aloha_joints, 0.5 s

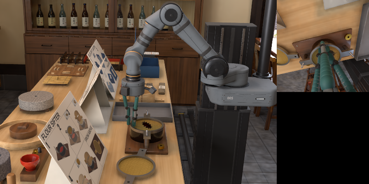R joints 43 47 35 115 -8 34 -39, 173 -449 79, 1 0 -100, -87 -49 0, 17. Torso joints 768. Base. Camera 1772 -397 772, -95 -2 -32, -2 100 2
[0.758, 0.822, 0.612, 2.012, -0.140, 0.594, -0.688, 0.13, 0.768, 0.000, 0.000, 0.000]

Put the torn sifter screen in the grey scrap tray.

[0.781, 0.795, 0.506, 2.002, -0.178, 0.733, -0.738, 0.00, 0.768, 0.000, 0.000, 0.000]
